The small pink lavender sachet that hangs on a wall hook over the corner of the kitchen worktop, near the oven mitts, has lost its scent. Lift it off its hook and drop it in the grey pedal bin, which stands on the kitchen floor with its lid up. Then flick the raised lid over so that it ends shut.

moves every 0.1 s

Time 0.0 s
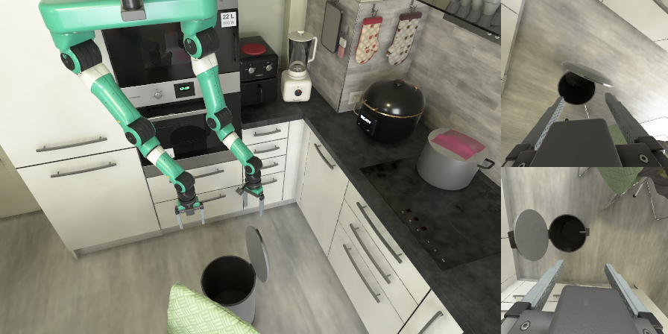C542 R440780466500600500404500471080e403676489 L504794499501599490577493436080e469691533

hold
B498503505
B492512517
B483524535
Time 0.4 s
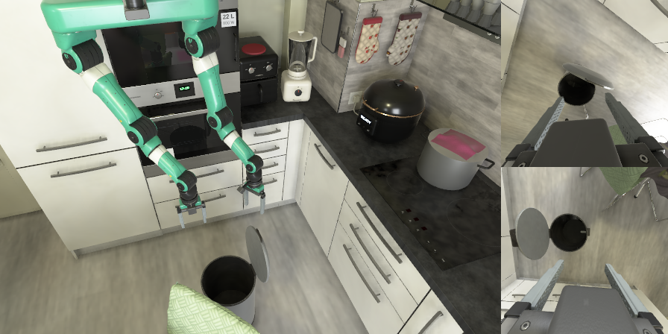C542 R443780469500600500405500469080e405676490 L506794503501599490578493438080e470691535

B474536552
B468544564
B464548571
B463548572
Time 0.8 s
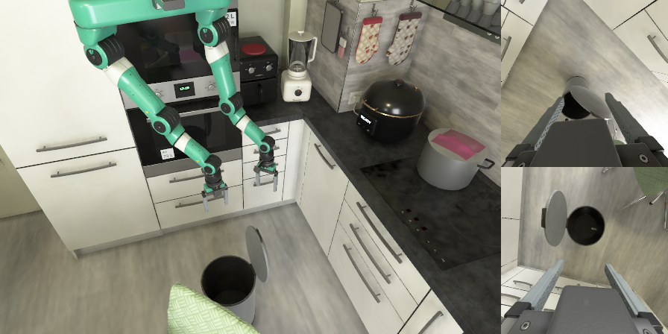C542 R467780494500600500412500452080e423676506 L522794539503599490588493453080e480691562

B465546568
B470540559
B477531546
B486519529
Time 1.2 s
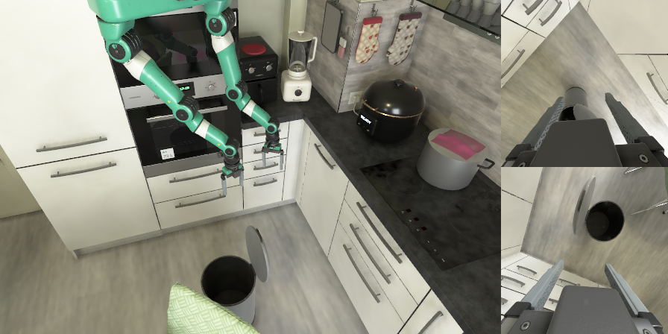C542 R482780520500600500421500439080e438676526 L530794573504599491594493468080e485691590

hold
hold
hold
hold
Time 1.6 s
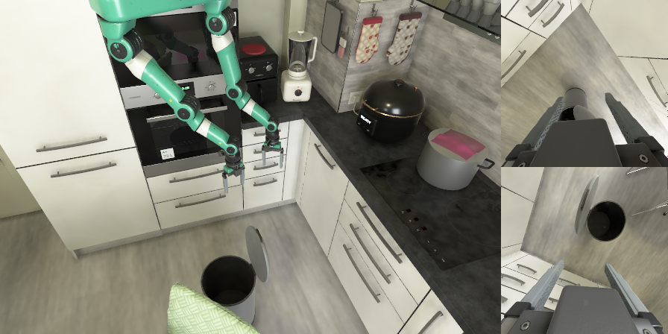C542 R482780520500600500421500438080e439676528 L530794574504599491595493468080e485691593

hold
hold
L504498508504502498500
L509496517508505495500
L515494528513508492500
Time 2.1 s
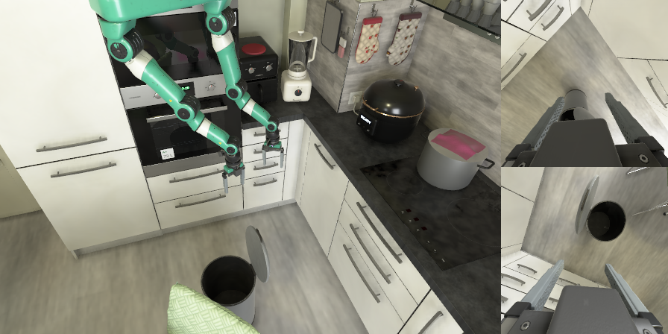C542 R482780520500600500421500438080e439676528 L531794576506600494594492467080e484691593

L520491536517510489500
L524487540519511488500
L527483542520511487500
L531478542521511486500
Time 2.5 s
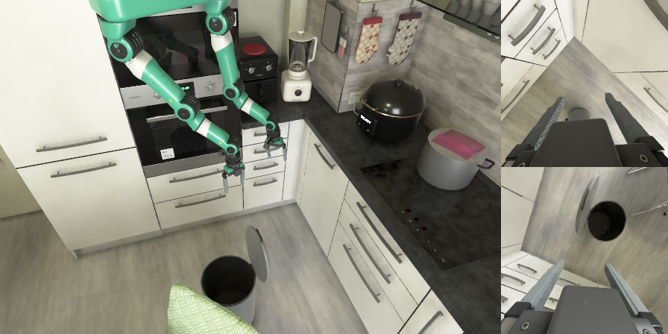C542 R482780521500600500421500438080e439676528 L538790587518598511588489455080e481692594

L533474542521512486497
L536469541521512486500
L538464541521512487495
L540458543521511487500
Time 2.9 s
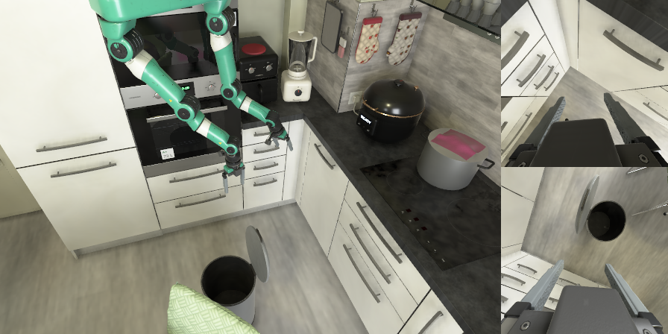C542 R482780521500600500421500438080e439676528 L548781600534590528580488441075e478692596

L542453545521510488500
L543449547520509490500
L542448549519508493497
L541449551517508496500
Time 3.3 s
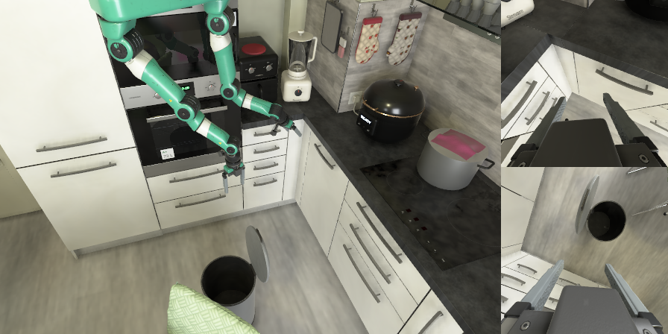C542 R482780520500600500421500438080e439676528 L561766615547578542572493431072e478692597

L539451552514507498500
L539454553510506499500
L538455554507506500497
L538456554504507499500
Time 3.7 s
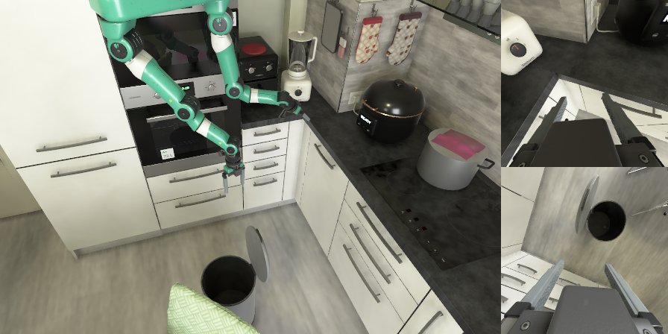C542 R482780520500600500421500438080e439676528 L574752631552571547566502425069e483692598

L538455554502508499500
L537454552501509497500
L537451551500510495497
L536448549501511493500
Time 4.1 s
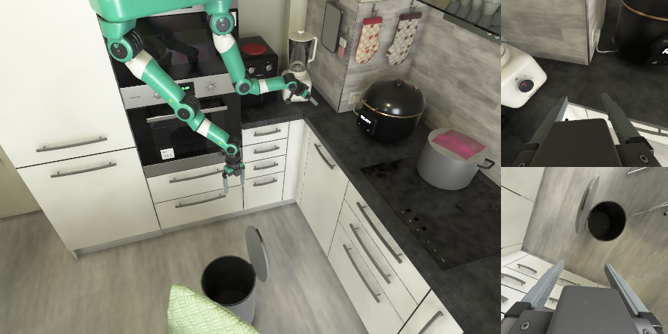C542 R482780521500600500421500438080e439676528 L585737648557570543559501419066e492689604

L534445547501511491500
L532442546503511490500
L530440544504511489500
L527437543505511488500
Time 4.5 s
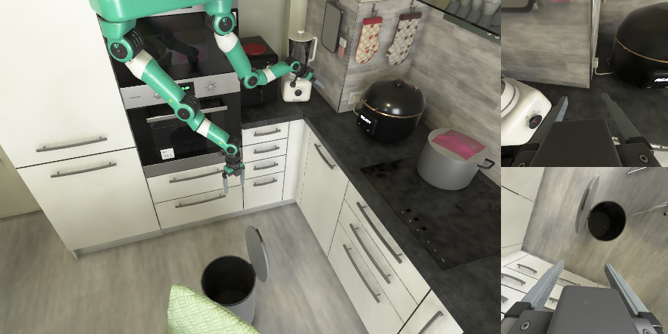C542 R482780521500600500421500438080e439676528 L596720662569563537549497413066e499685612

L525435541506510487497
L522433539508509487500
L520433536508508487496
L516441530508506489500
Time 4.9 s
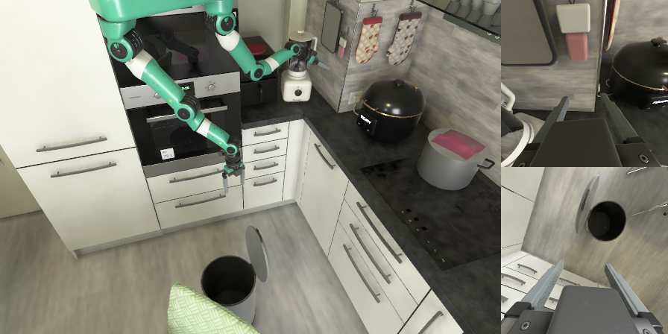C542 R482780521500600500421500438080e439676528 L603699675580550533539498408062e505680621

L512453523506504491500
L507471514504503494500
hold
L501495502
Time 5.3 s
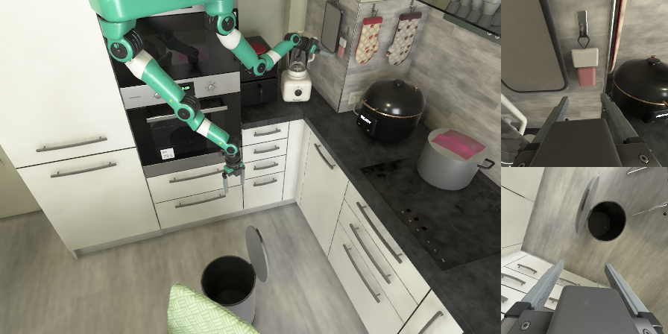C542 R482780521500600500421500438080e439676528 L606687681585542532535500406062e507677626

hold
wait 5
L500500499
hold
hold
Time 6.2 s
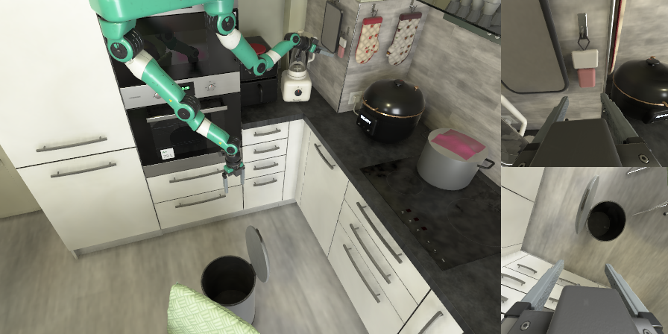C542 R482780520500600500421500438080e439676528 L606687681585541532535500406062e507677626

hold
hold
L511497502500500502500
L522495505499501504497
L532493507498501507500
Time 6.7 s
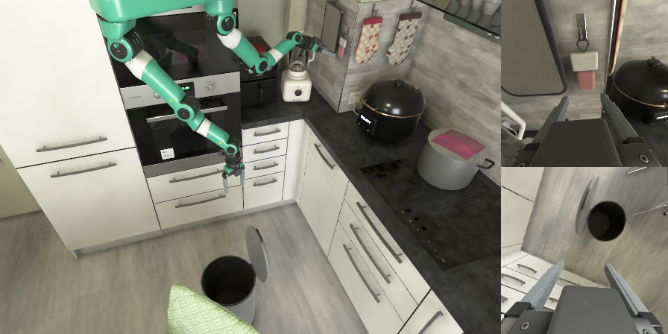C542 R482780520500600500421500438080e439676528 L610686682585543531534500406059e509675627

L534495508497501510500
L531498507496501511497
L527500506496501512500
L523502506496500512497
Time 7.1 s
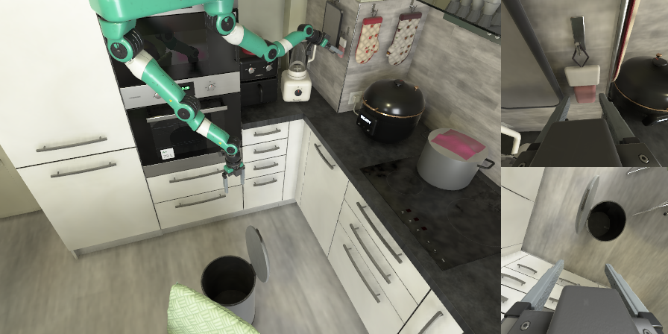C542 R482780521500600500421500438080e439676528 L620686684579554528533500406053e520663632

L519503505496500511500
L512503503497500508497
L506502502
hold
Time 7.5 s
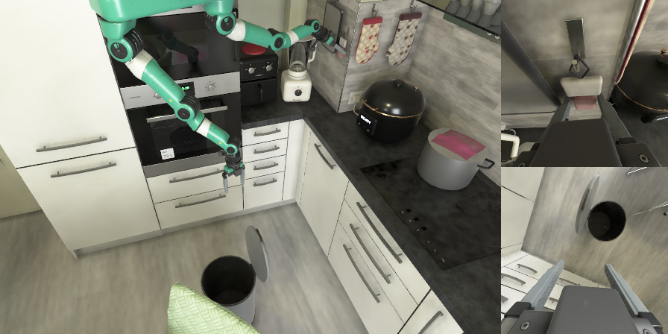C542 R482780521500600500421500438080e439676528 L624687685574562526533500406050e527651635

L500500500500500500497
hold
L500500500500500500497
hold
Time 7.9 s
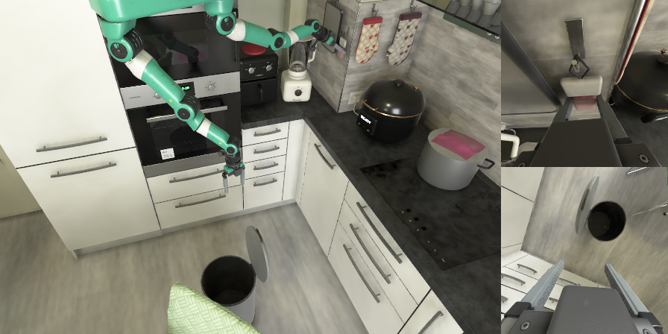C542 R482780520500600500421500438080e439676528 L624686685574561526533500406045e527651635

L500500500500500500497
hold
L500500500500500500497
L500497500500500499497
L501493500501500497497
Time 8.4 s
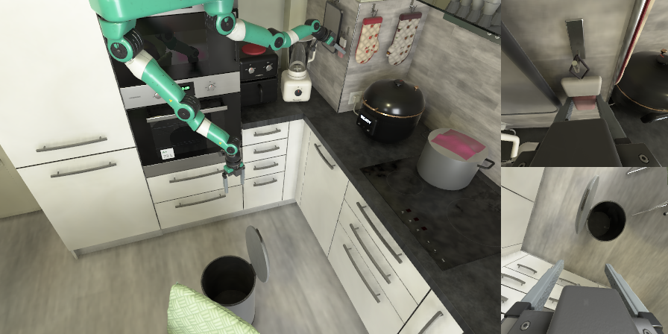C542 R482780521500600500421500438080e439676528 L624686685575561526533500406042e527651635

L500489500501500495500
L499487500502500494497
L496487499502500492500
L492487498503500491500
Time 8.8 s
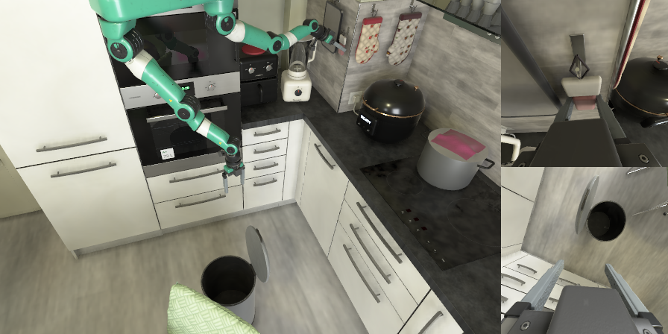C542 R482780521500600500421500438080e439676528 L624683685578557527533500406042e525654635

L486489496504500489500
L480490494504500488500
L477493492503500489500
L477495492503500490500
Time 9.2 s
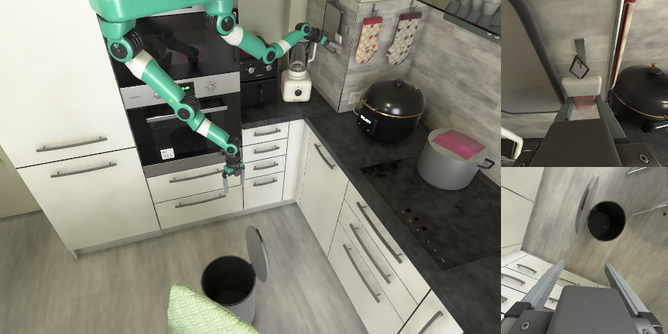C542 R482780520500600500421500438080e439676528 L617679683584545530533499406042e518665632

L483497495
hold
hold
hold
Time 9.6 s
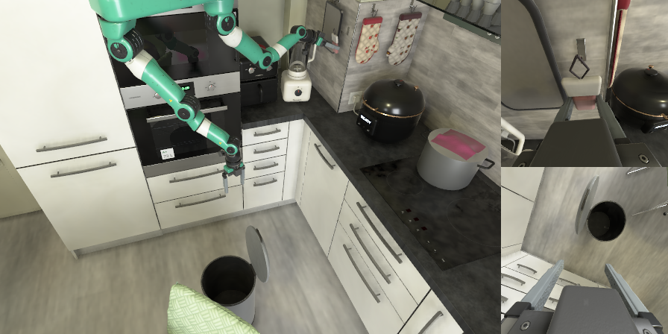C542 R482780521500600500421500438080e439676528 L614679682586541530533499406042e514671629

hold
R493511501499500496500 L497511491500501501500
R484522501498500491500 L493524482500502503500
R471532503497501485500 L487540470499503505500
R461533504497501481500 L482550461499504507500
